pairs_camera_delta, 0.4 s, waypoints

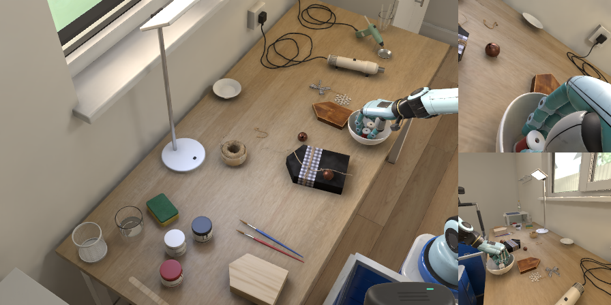R 475 -69 1771, -5 61 79, -72 -56 39, 12, tips 18 41 148, 28 72 149, 8 71 149, -12 48 78, -26 47 71. Camera 1346, 0 -65 -76

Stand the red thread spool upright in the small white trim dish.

position x=+0 y=-5 z=-5 grip=-12 thumb thumb_x=+0 thumb_y=+8 thumb_z=-3 index index_x=-1 index_y=-3 index_z=-1 middle middle_x=+0 middle_y=-3 middle_z=-2 ring ring_x=+0 ring_y=+0 ring_z=-2 little little_x=+0 little_y=+0 little_z=+0
